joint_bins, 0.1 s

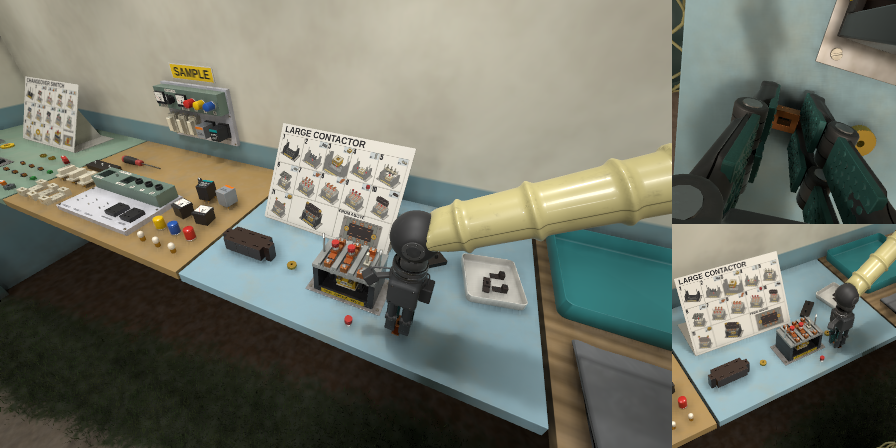R joints 120 25 58 125 -77 -61 8, 544 9 29, 0 -1 -100, 99 -14 1, 19. Torso joints 567. Base. Camera 134 25 579, 76 23 -60, 29 -96 0

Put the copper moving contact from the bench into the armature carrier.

130 130 132 128 133 123 125 26 128 128 128 128
